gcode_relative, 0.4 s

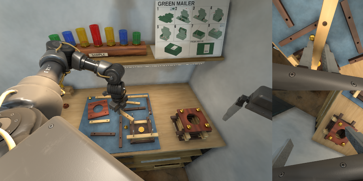R 404 -156 469, 0 0 -100, 19 98 0, 110. L 404 336 169, 0 0 -100, 100 -8 0, 19. Base. Head 32 46. Camera 118 43 766, 59 37 -72, 53 -85 0

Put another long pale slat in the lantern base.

T2 G91 G1 X15.1 Y-43.1 Z15.4 A0.2 B-0.3 C16.9 S10.9
